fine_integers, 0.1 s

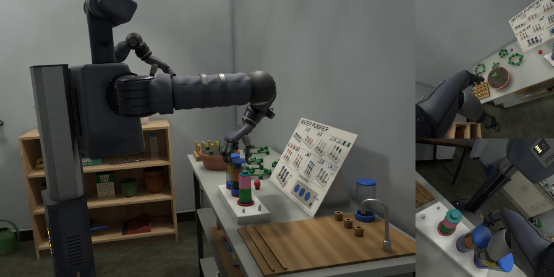R 466 -108 161, 0 -1 -100, -98 17 0, 49, tips 15 14 124, 24 79 125, 7 79 125, -10 40 60, -21 39 55. L 404 379 427, 0 0 -100, -98 18 0, 96, tips 15 12 123, 21 -106 124, 4 -106 125, -13 -107 122, -28 -104 102. Base. Camera -261 -1140 502, 50 85 -20, 86 -51 -5
46567,-10832,16134,20155,-24041,87,4930,1525,1439,12418,2400,7878,12538,667,7860,12487,-971,3973,6034,-2105,3918,5474,40391,37871,42672,-20135,24095,25,9600,1510,1200,12309,2107,-10567,12423,401,-10621,12529,-1251,-10689,12155,-2812,-10439,10221,0,0,0

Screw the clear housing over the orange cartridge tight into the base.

46494,-10837,16021,14153,-28110,-4,3445,1675,3263,12125,2290,6973,12445,639,6965,12308,-971,4073,5734,-2105,4018,5274,40336,37835,42680,-20127,24087,30,9600,1510,1200,12309,2106,-10567,12423,401,-10621,12529,-1251,-10689,12155,-2812,-10439,10221,-2,1,0
